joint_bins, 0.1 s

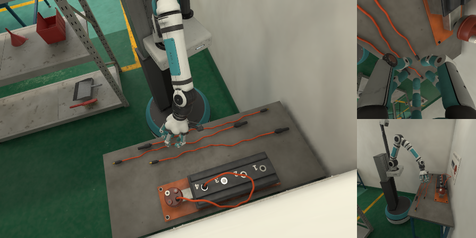R joints 20 21 119 -43 30 116, 526 -257 976, 15 -42 -90, -20 -90 39, 41, tips 0 -28 147, 27 -9 147, 17 23 147, -17 23 147, -27 -9 146. Torso joints 704. Base. Camera 853 -335 1828, -42 16 -89, 52 85 -9

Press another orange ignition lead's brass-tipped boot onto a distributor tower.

136 126 131 147 121 129 66 128 128 128 128 128 128 128 128 128 128 128 128 128 128 128 128 128 128 128
